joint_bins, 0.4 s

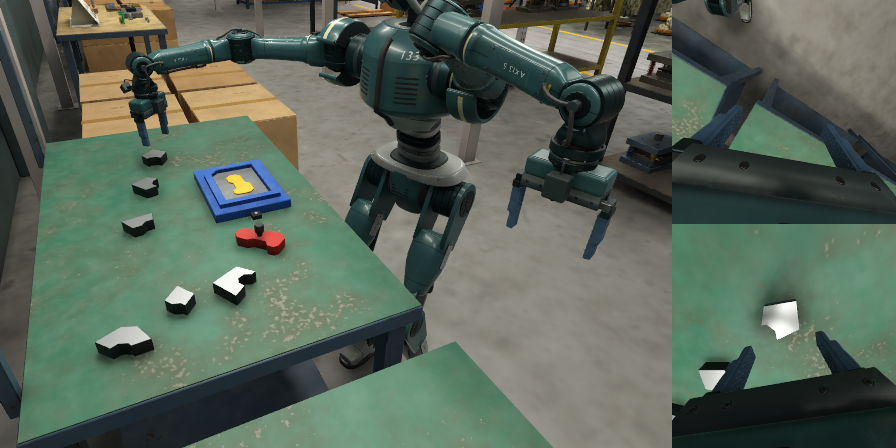R joints 85 68 -88 56 -90 88 -128, 469 -590 91, -2 0 -100, -89 -45 2, 85. L joints 121 1 105 85 57 80 101, 395 541 234, 0 0 -100, 0 100 0, 110. Torso joints 415. Base. Camera 1063 714 632, -62 -58 -54, -69 72 1

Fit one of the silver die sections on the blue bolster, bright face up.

118 116 128 97 132 118 117 197 128 128 128 128 128 128 128 255 128 128 128 128
